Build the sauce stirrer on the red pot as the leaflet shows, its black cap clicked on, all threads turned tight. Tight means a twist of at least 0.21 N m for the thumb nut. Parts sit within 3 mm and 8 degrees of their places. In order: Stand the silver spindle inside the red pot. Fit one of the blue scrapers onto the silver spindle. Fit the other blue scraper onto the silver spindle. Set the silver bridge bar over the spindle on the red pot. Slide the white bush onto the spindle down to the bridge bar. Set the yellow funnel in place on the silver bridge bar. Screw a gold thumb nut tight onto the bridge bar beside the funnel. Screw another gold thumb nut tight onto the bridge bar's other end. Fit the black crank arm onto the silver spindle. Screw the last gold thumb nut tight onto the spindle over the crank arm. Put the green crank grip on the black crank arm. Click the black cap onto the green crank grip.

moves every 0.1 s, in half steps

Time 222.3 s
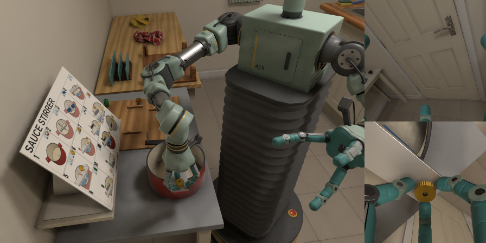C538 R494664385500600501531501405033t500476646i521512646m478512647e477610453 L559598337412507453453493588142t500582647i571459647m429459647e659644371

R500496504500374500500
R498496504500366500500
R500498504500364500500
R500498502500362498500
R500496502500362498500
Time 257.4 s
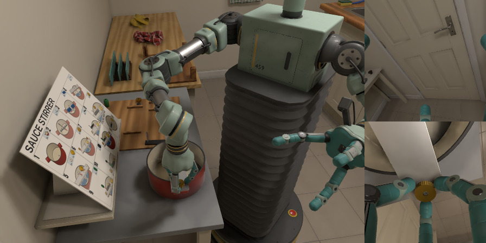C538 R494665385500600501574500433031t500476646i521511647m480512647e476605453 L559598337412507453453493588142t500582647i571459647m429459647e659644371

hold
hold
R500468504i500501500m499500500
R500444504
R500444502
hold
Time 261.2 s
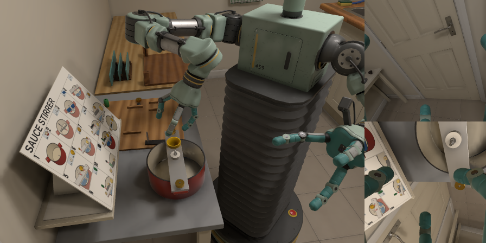C538 R488629414455588485571526435079t500448647i540523646m462522645e465572471 L559598337412507453453493588142t500582647i571459647m429459647e659644371

R477504576496496526500t500507500i490494490m510494488e491466539
R470516568499496518500t500512493i492496490m504498494
R466526560501496510500t500512490m503498494
R458540559504496502500t500511488i497498495
R454552559506494494500t500504495
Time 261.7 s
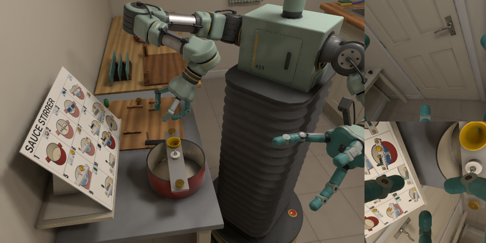C538 R481633428444581482570534437051t500464637i528517634m472516633e461570482 L559598337412507453453493588142t500582647i571459647m429459647e659644371

R454564565509494485500t500502498
R457572571511494477500t500501499
R463578581512496473500t500504499i497498499m504498499
R468582586512496469500t500507499i490494496m511494496
R474586590512494467500t500500499i501500500m500500501
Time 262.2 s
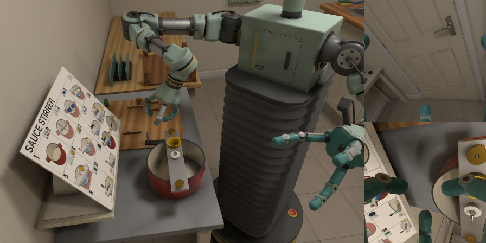C538 R473650444458590487577527442042t500470634i524514631m476514631e455584506 L559598337412507453453493588142t500582647i571459647m429459647e659644371

R476588590512494467500t500498499
R480592586512494465500e511548610
R481594577512494465500t500499499i503502501e514538591
R486602559512494465500i501501501
R489604539512494465500
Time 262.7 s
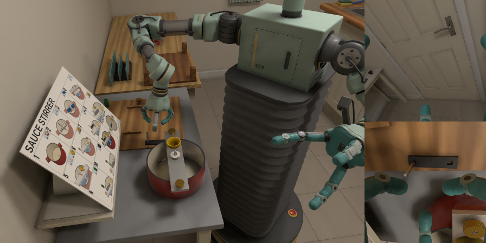C538 R469669461481598494584513448047t500468633i528516632m473515633e456595529 L559598337412507453453493588142t500582647i571459647m429459647e659644371

R493592518510494471500
R496572506507496478500
R500544500503496488500
R500518502502498494500
R502502502
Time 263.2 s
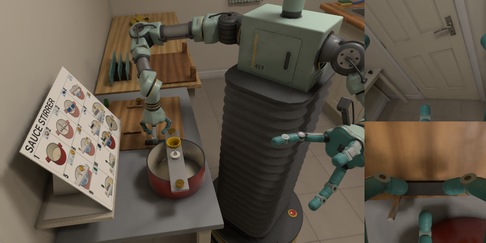C538 R468686464500600500587500451048t500468632i528516633m473516633e457601529 L558598337412507453453493588142t500582647i571459647m429459647e659644371

hold
hold
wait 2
R502498498
hold
hold
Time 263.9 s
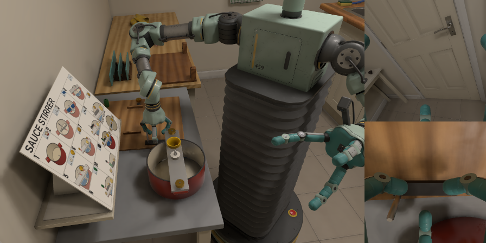C538 R468686464500600500587500451048t500468632i528516633m473516633e457601528 L558598337412507453453493588142t500582647i571459647m429459647e659644371

hold
hold
R500502500
R498506498500502500500
R498510498
R500510500
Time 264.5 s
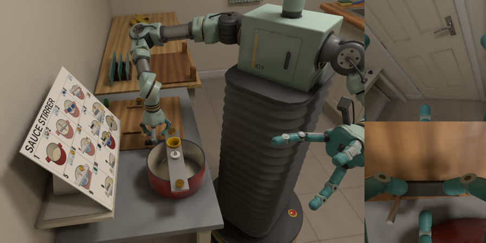C538 R467688463500600500587500451048t500468632i528516633m473516633e457602528 L558598337412507453453493588142t500582647i571459647m429459647e659644371

R502510502
R502512502
R502512502
R500512500
R500510500
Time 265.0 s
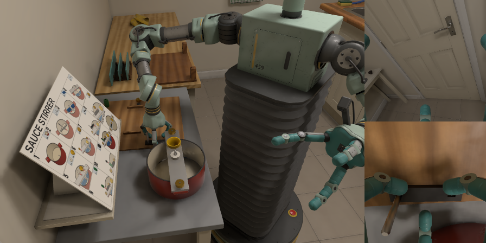C538 R468691463500600500587500451048t500468632i528516633m473516633e457603527 L559598337412507453453493588142t500582647i571459647m429459647e659644371

R500510502
R502510502
R502512502
R502512502
R502510502
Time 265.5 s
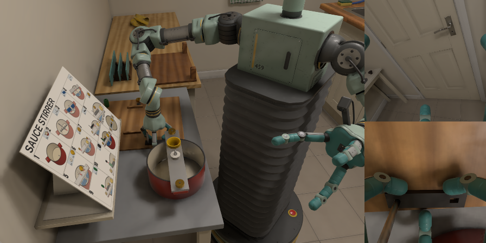C538 R468694463500600500587500451048t500468632i528516633m473516633e457605527 L559598337412507453453493588142t500582647i571459647m429459647e659644371

hold
hold
R502498502
Rm499501500
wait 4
R500498500t500505500i496498500m504498500
hold
Ri496498500m504498500
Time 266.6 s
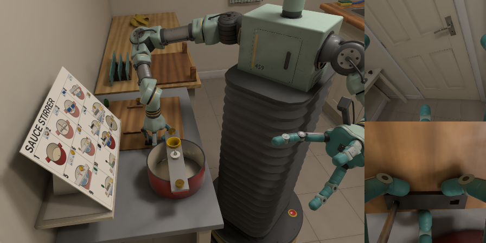C538 R468694463500600500587500451042t500471633i525515633m475515633e457605526 L559598337412507453453493588142t500582647i571459647m429459647e659644371

Rt500505500i496498500m504497500
Rt500506500i496498500m504497500
Ri496498500m504498500
R502500502t500498500i496498500m500501500
Ri495497500
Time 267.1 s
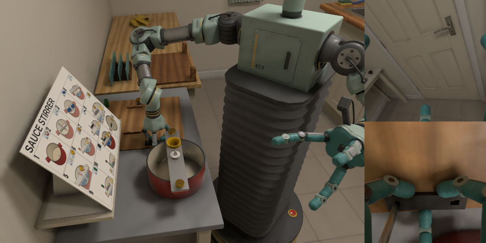C538 R467694463500600500587500451033t500477633i521512633m478513633e457605526 L559598337412507453453493588142t500582647i571459647m429459647e659644371

hold
Ri495498500
Ri495498500
Rt500504499i496499498m504498498
Rt500507497i492496495m509495496
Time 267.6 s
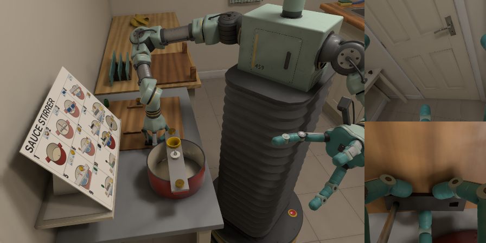C538 R468694463500600500587500451032t500474633i517509633m477513633e457605526 L559598337412507453453493588142t500582647i571459647m429459647e659644371

Rt500510495i489494491m514492492
Ri489495492
R502500502i490497494
R502500502i492500496
R502502502t500504498i492501497
hold
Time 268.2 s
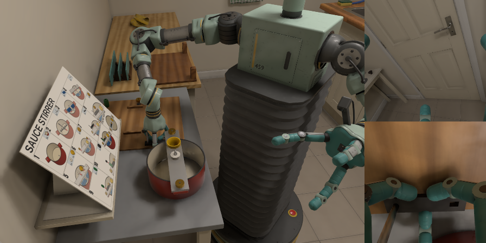C538 R468695463500600500587500451023t500480630i514503629m478513631e457606526 L559598337412507453453493588142t500582647i571459647m429459647e659644371

Ri492502497
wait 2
R500482502
R500464502
R500446500i492503497m512492493
R502440500m512491493
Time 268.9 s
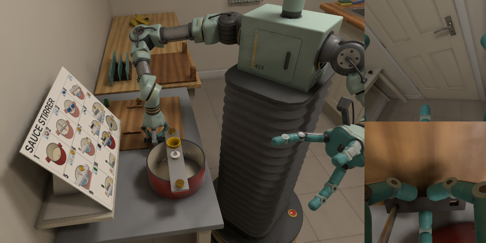C538 R467689463500600500587500451023t500481630i514503629m478513631e457604527 L558598337412507453453493588142t500582647i571459647m429459647e659644371

R502440502
R502440502i491503497
R502442502i491504497
R502442500
R500442500
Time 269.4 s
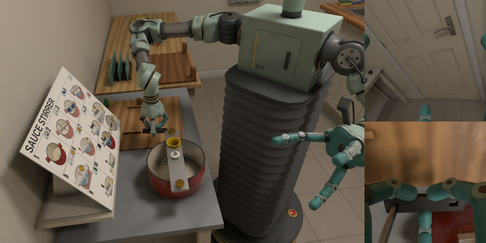C538 R468676463500600500587500451023t500480630i513503630m478512631e457598530 L558598337412507453453493588142t500582647i571459647m429459647e659644371

R502440500500498500500
R506438496500494500500
R511438489500490500500
R519436481500482500500i491505496e493466478
R524434472500474500500
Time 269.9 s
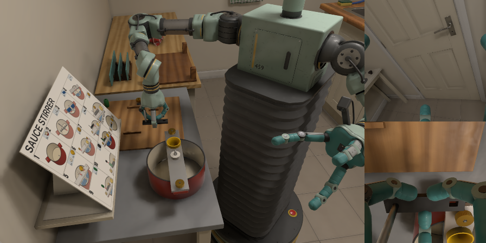C538 R469663461500600500590500457023t500481630i513503630m478512631e457592530 L558598337412507453453493588142t500582647i571459647m429459647e659644371

R530430464500466500500
R535428458500460500500
R541428453502456500500
R543428451502454500500
R543430449500454500500
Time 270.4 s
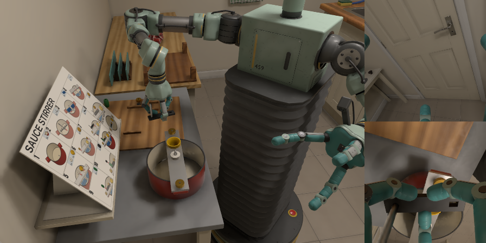C538 R477648451500600500599500487023t500481630i513503630m478512631e455584519 L558598337412507453453493588142t500582647i571459647m429459647e659644371

R541434447500454500500
R541442445500454500500
R538452441500452500500
R536462438500452498500
R534472432500452498500
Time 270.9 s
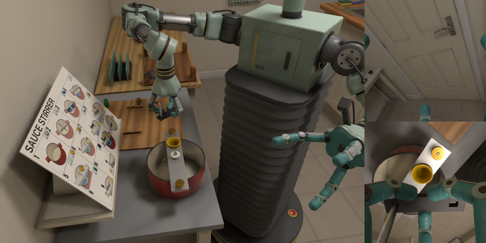C538 R486638438500600501597500523023t500481630i513503630m478512631e456575503 L559598337412507453453493588142t500582647i571459647m429459647e659644371

R531484428500454498500
R531494424498454500500
R529506420498454500500i491506497
R527514416498454500500
R524520414498454500500
